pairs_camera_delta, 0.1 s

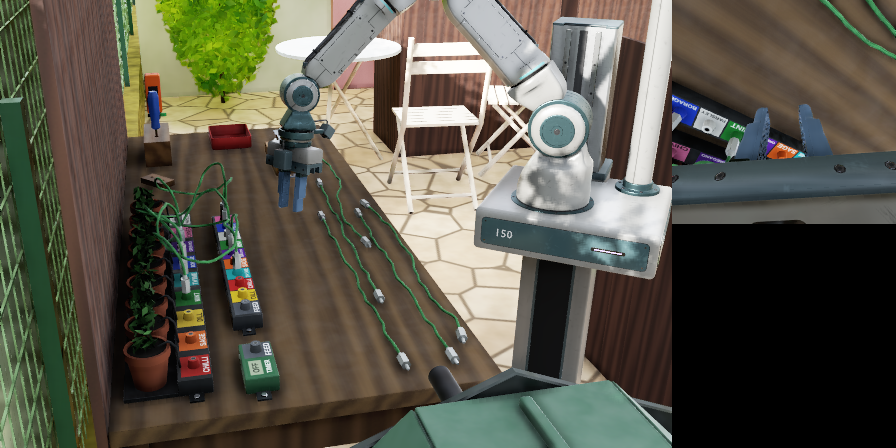R -92 -42 1589, -9 95 28, 77 25 -58, 29. Base. Camera 699, 0 -92 -39

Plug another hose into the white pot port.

position x=+17 y=-5 z=+16 rotation rx=+7.5 ry=-5.7 rz=-8.4 | base forward=+0 left=+0 turn_left=+0.0
